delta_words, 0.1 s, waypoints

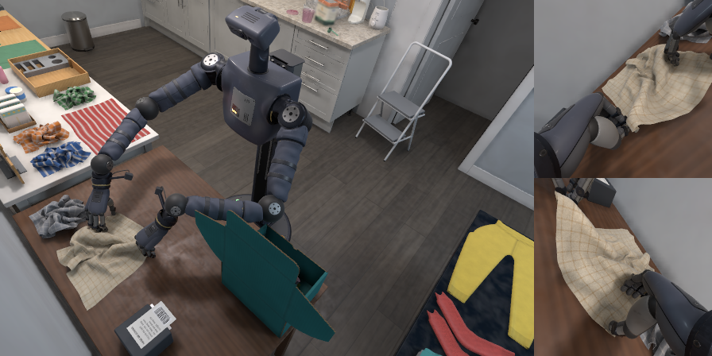R -493 1039 735, 6 100 -1, -11 0 -99, 60, tips 15 9 124, 21 84 125, 3 85 126, -12 85 122, -27 87 109. L -299 995 602, -3 100 4, 81 0 58, 0, tips 15 -42 121, 21 -48 125, 5 -41 122, -12 -47 122, -28 -49 109. Base. Camera 1057, 8 71 70, 99 -11 0

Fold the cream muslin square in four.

R down 2 open 1t500500501i500500500m500500500r500500500l500499500 L left 1t506471482i496524487m500505497r500499500l501500500
